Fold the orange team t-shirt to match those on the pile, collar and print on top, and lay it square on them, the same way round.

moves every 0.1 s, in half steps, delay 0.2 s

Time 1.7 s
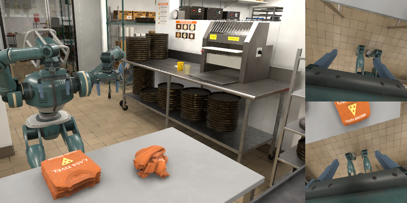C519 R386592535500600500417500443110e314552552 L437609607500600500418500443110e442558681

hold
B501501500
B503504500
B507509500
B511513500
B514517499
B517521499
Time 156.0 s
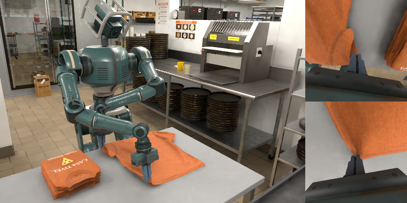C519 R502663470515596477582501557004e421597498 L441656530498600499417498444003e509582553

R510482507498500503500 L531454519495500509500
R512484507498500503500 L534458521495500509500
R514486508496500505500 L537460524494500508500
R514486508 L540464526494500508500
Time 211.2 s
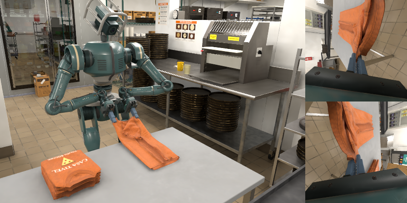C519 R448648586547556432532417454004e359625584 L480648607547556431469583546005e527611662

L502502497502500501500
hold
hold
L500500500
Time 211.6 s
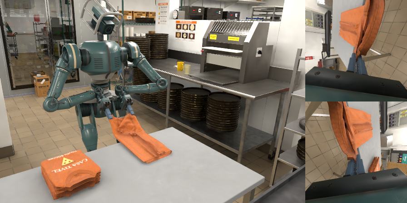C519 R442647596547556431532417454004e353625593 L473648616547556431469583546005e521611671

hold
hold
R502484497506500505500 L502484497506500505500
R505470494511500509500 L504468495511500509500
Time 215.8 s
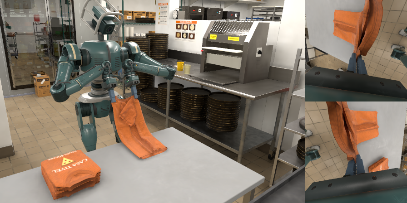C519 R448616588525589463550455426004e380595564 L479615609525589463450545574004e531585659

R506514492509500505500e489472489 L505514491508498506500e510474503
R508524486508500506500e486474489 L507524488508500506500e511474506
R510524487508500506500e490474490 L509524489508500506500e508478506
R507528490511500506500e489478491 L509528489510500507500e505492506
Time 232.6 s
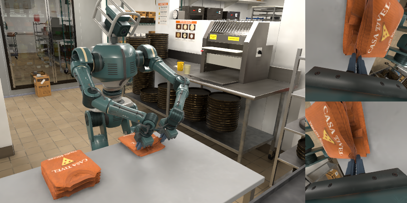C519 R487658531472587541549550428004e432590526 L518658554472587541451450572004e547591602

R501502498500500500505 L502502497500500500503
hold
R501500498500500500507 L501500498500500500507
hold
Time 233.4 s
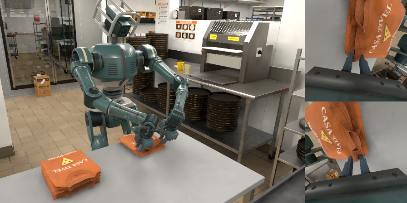C519 R488659530472587541549550428020e434590527 L519659553472587541451450572020e546591602

R513498480495500496500 L513498480495500496500
R513496480494500495500 L515494481494500495500
R517492478490500493500 L514492478490500493500
R518490476489500491500 L516490477489500491500
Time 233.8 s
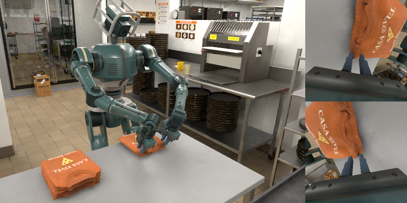C519 R491659526474589538550546427020e436589527 L522659548474589538450454573020e544590600

R514488478486500492500 L516488477487500490500
R511478483485500491500e482476481 L513478483485500491500
R507464488481500488500 L509464489481500488500e534472518
R505456491481500485500 L506456492480500487500e537466521
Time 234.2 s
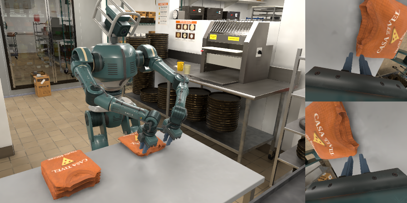C519 R494656521479593530552537423020e436587526 L525656544480593530447463577020e545588599

R504456495481500485507 L504456495480500487507
R499454502480500487500 L500454500480500487500
R495452509478500486509 L495450506480500487509
R493450512478500486500 L491450511479500484500
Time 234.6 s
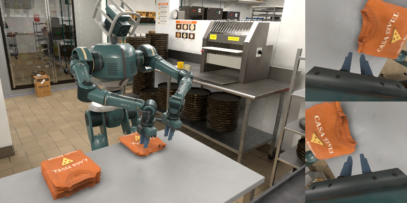C519 R495647520489598516555520419027e428581521 L526647542489598516445480581027e552582604

R492450514479500484507 L490450513478500486507
R490450513479500484500 L490450513478500486500
R491452511480500487500 L491452511480500487500
R495470509488500493500 L494470508489500491500
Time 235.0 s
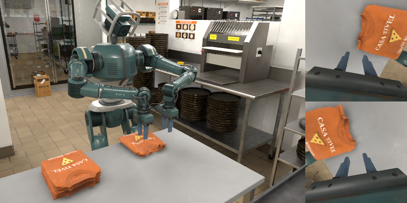C519 R493637522500600500556500417040e419575516 L524636545500600500444500583040e559577610

hold
hold
hold
R500500500 L500500500 B499500500
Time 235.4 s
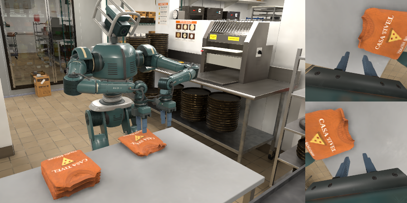C519 R492631524505600492556491418040e415572515 L523631546505600493444509582040e562573613

B491500501
B477499502
B462499503
B450499503
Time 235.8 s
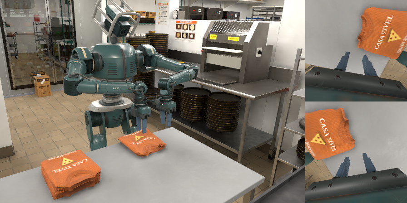C519 R491632525505600493556492418040e415572516 L522632548505600493444508582040e561573614

B444498504
B444498504
B449498504
B459499503
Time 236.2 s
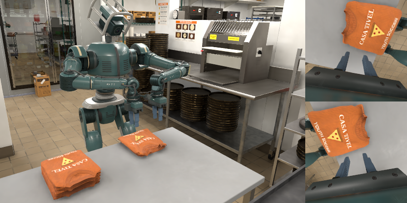C519 R480631544505600493557491418040e405572532 L510631567505600493443509582040e550573631

B473499502
hold
hold
hold
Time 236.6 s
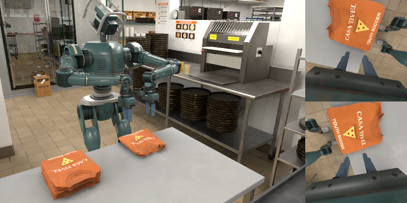C519 R471631557505600492558491419040e395572546 L502631580505600493442509581040e539573647

hold
hold
hold
hold
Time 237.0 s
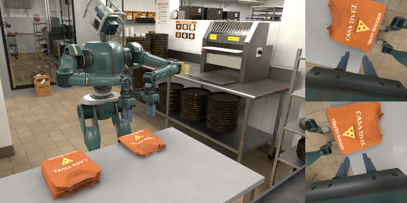C519 R472631556505600493558491419040e395572546 L502631579505600493442509581040e539573647

R495508506490500493504 L495508504490500493504
R489512514480500487508 L488514509481500485508
R485516519475502483500 L485516513475502483500
R487516517476502482504 L486514512475502483504
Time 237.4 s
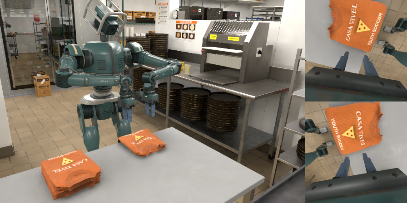C519 R471632557508599488557485419044e394572546 L502632580509599489443514581048e540574647

R488516516478502483500 L486514512475502483500
R487514517477500484504 L484514511477502484504
R488514519475500483500 L486516512477500484500
R485514519475502483500 L486516512476500482500
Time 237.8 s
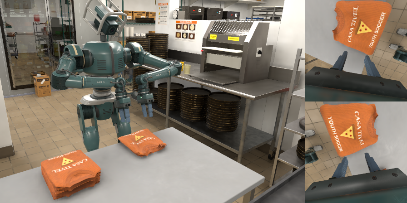C519 R468636561520593471553464423056e390574546 L498635582520593470447536577056e541576650

R485518519477502484500 L485518516476502482500
R486522522477500484500 L484522521477502484500
R486524525475498483500 L483524525477500484500
R483522525475500483500e510530510 L483524525475500483500e486532495
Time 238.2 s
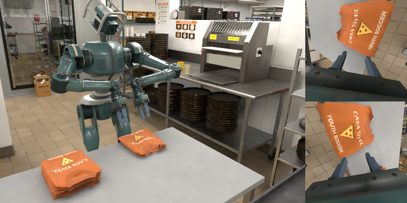C519 R465639565531584454547445431056e388579546 L495639586531583454453555569056e540581651

R483522525477500484500 L483522522476500482500
R484522523477500484500 L484522523476500482500
R484522523475500483500 L483522525477500484500
R484524523475500483500 L483524525475500483500
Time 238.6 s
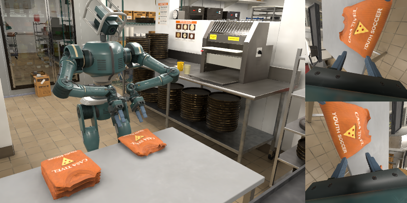C519 R462644570540570441539428442056e390586549 L492644591541570441461572558056e537588651

R489532517475500483500 L488532516475500483500
R495540509475500483500e506552528 L494540508475500483500
R496544505475500483500e494560534 L496544505475500483500e468548506
R496546505477500484500e486562537 L496544505475500483500e468556518
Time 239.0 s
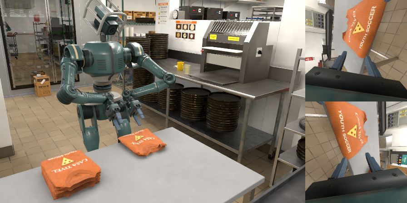C519 R459650575548552429529415457056e394595553 L489651595548552430470585543056e532597650

R495546506477498484500e485560539 L497544508478500483500e466560527
R496542505477498484500e484556541 L496544505478500483500e467556530
R501532498483500487500e487540530 L501534498481500488500e474540523
R507522490489500491500e491522518 L506522492489500494500e488522516
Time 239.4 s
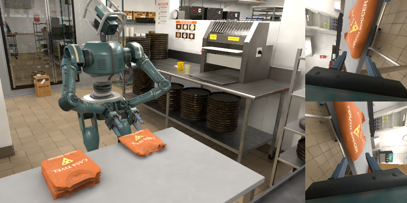C519 R458660576553533422519406473056e392608561 L488660596554533422482595527056e525608653

L506510492497502498500
R502504497 L504504495
L501500498500500500500
hold
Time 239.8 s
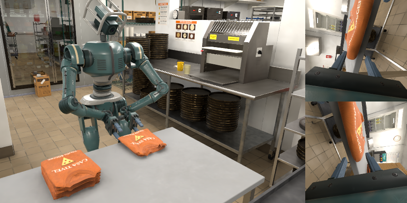C519 R459664574555524420514403480056e390614566 L489664595554524420486597520056e522614657

hold
hold
hold
R501500498 L501500498
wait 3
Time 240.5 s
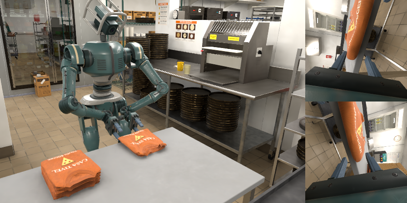C519 R459664574555524420514403480056e390614566 L489664594555525420486597520056e522614657

R506498492500500500503 L506498492
R512496481498500499504e491500498 L509496485498500499504e504502508
R516496477e486502499 L513496480e503504512
R513498480e488502499 L513498483498500499503e504502511
R514496478498500499500 L513496483498500499500
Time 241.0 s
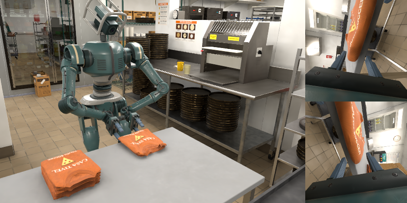C519 R461664572555524420513403480060e389614565 L490664592555524420486597520060e522614657

R513494480 L511496483
R510490487498500499500 L507490488498500499500
R504488495 L504486495
R500484500498500499500 L501484498
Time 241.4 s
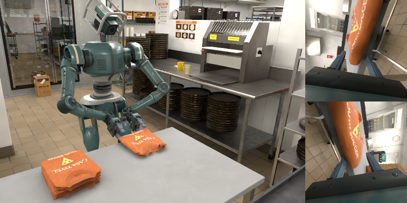C519 R464663567555523419513403481060e388613565 L493663588555523420487597519062e523614658

R500484500 L500484500498500499500
R501484498498500499500 L500484500
R501486498498500499497 L501486498498500499495
R504492495 L505492494
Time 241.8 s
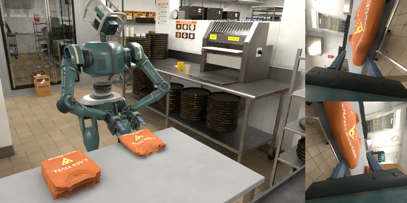C519 R464659567555522419512402482060e388612564 L493659588555521419488598518062e524613658

R506498489500500500494 L510500487500500500495
R508502486 L511502486
R507502488 L509502485
R505502494
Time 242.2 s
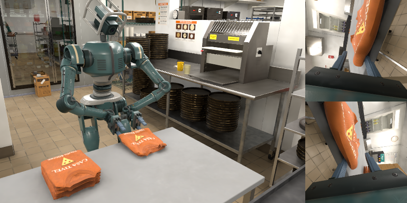C519 R465658566555521419512402482054e388611563 L495658586555521419488598517054e525612658

hold
L500500500
hold
R499500502500500500493 L500502500500500500492
R499502502
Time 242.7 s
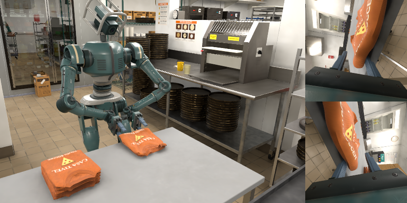C519 R466658564555521419512402482054e388611563 L495658585555521419488598517054e525612657

R500506500500500500486 L500504500500500500491
R500506500 L500506500
R500506500500500500492 L499508502500500500492
R499506502 L499506502
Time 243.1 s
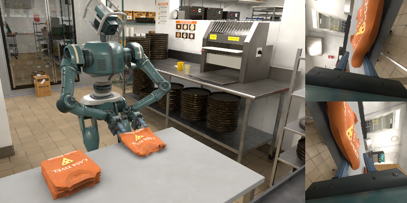C519 R466659564555521419512402482039e388611563 L495659585555521419488598517039e525612657

R499506502500500500493 L499506502500500500492
R500506500 L499506502
R500506500500500500491 L499506502500500500492
R499504502 L500506500
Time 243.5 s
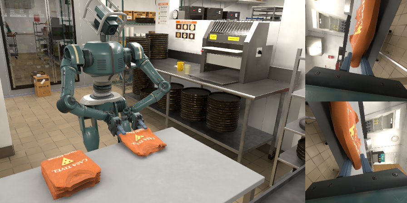C519 R466660565555521419512402482024e388612564 L495660585555521419488598517023e524612657

R499504502 L500506500
R500504500
hold
hold
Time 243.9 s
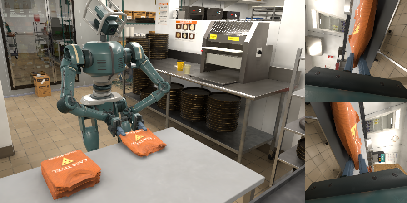C519 R465661565555521419512402482015e388612564 L495661585555521419488598517015e524613658

R500500500500500500494 L500500500500500500494
hold
L500502500
hold
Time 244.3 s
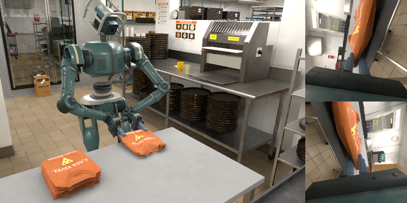C519 R466662565555521419512402482010e388613564 L495661585555521419488598517013e524613658

hold
R500500500500500500495 L500500500500500500495
R500502500500500500495 L500500500500500500495
hold
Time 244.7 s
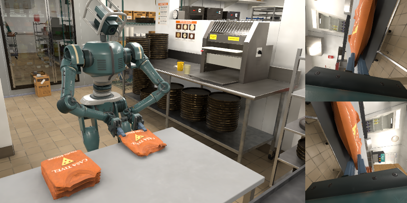C519 R466662565555521419512402482010e388613564 L495662585555521419488598517010e523613658

hold
hold
hold
R504484495503500502500 L505486494503500502500
R509470489506500505500e500476480 L509470489506500505500e519476492
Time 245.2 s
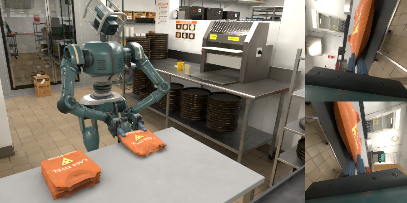C519 R466662565555521419512402482007e388613564 L495662585555521419488598517007e523613658

R509464485506500505500e501470476 L511464486508500506500
R509464485506500505500 L510464487509500505500
R510464487506500505500 L508464486508500503500
R511464486508500506500 L509464485506500505500
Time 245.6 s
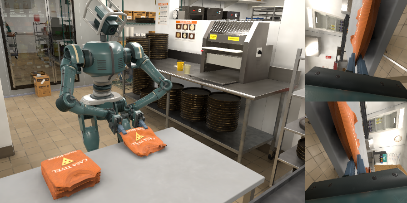C519 R467656563554526420515403478007e388609561 L497656583554527420485596522007e527609657

R512466481509500505500 L513464480508500506500
R516464477509500505500 L516464477510500507500
R516464477510500507500 L516466477510500507500
R516464477510500507500 L518466476510500507500
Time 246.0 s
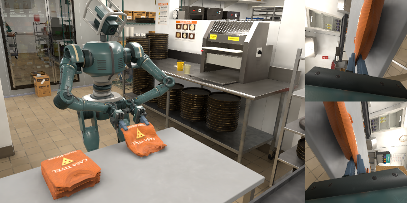C519 R470648559553533422518406472007e387604557 L499648579553533422481594527007e531604656

R517466475510500507500e502466481 L518466476511500506500e517466491
R517466475510500507500e503464482 L517464475511500506500e516464489
R517464475511500506500 L517464475510500507500e513468493
R516466477511500506500 L516466477510500507500e512470494
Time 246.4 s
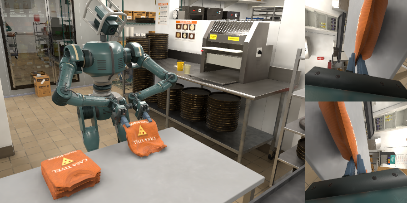C519 R473641554551541425523409466007e387597553 L503641574551541425477591534007e534598655

R516466477510500507500 L516466477510500507500e512468491
R517466475510500507500 L517466475510500507500
R517468475510500507500 L520468475510500507500
R518468473510500507500 L518468473509500505500
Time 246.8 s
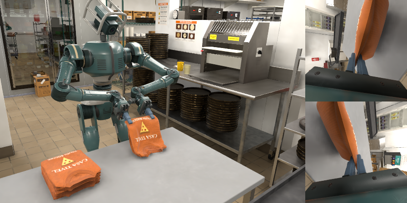C519 R477633549549549428528413460007e387590550 L506633569549549428472587541007e537591653

R518468473508500506500 L518468473509500505500
R517466475509500505500 L517468475510500507500
R517468475511500506500 L518466476510500507500
R515468474510500507500 L518466476510500507500
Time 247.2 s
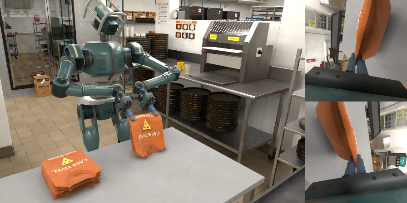C519 R480626543547556432532417454007e388585548 L510626564547556431469583546007e539585652

R517468475510500507500 L517468475510500507500
R517466475510500507500 L517468475510500507500
R516468477511500506500 L516468477510500507500
R516468479511500506500 L516468477510500507500
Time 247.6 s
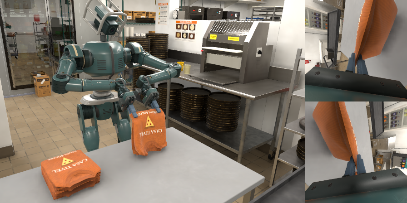C519 R484619538544563436536422448007e389579547 L514619558544563436464578552007e540579650

R516468479510500507500e515468497 L514468478511500506500
R514468478510500507500 L514468478511500506500
R514468478510500507500 L516468479510500507500
R514468478511500506500 L516468479510500507500
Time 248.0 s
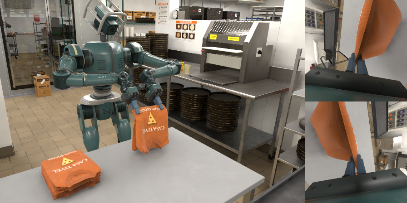C519 R487612533541570441539428443007e392573546 L517612554540570441461572558007e539574647

R514468478511500506500 L514468478510500507500
R514468478510500507500 L514468478511500506500
R512468481510500507500 L513468483511500506500
R509468485510500507500 L509468485510500507500
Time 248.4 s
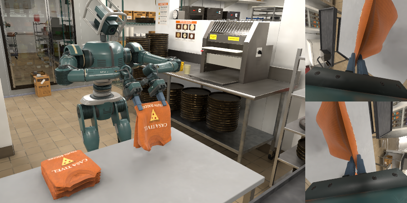C519 R490605529537576446543435438007e395568546 L520605549536576446457565562007e538570644

R509466485508502506500 L509468485508498506500
R510468487508500506500 L510470487508498506500
R506482492 L506480492506500505500
hold
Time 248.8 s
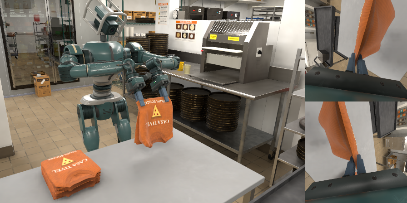C519 R493599525533581451546441433007e399564547 L522599546533581451454559566007e536565640

hold
R499500502
hold
hold
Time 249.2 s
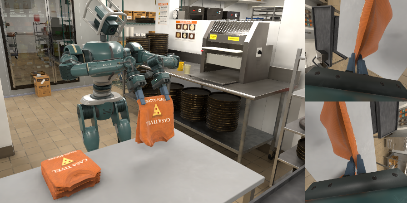C519 R493597524533582452546442433007e401562547 L523597545532582453453557568007e535564639

hold
R500500500502500501500
hold
hold
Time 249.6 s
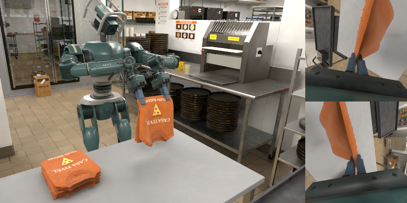C519 R493597525533582452546442433007e401562547 L523597545532582453453557568007e535564639

hold
hold
hold
hold
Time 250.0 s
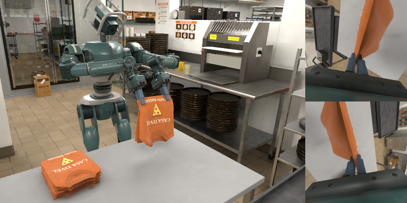C519 R493597525532582453547443433007e401562547 L523597545532582453453557568007e535564639

hold
hold
hold
hold
B501498500
